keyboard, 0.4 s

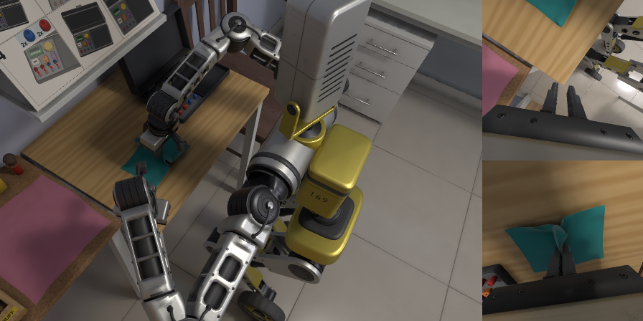R -157 909 616, -15 99 2, -49 -6 -87, 3. L -144 857 382, 2 98 19, 99 0 -15, 18. Base. Camera 939, 8 83 55, 100 -9 0

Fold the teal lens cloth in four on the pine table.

R> a2 r22 i2 l1 x2
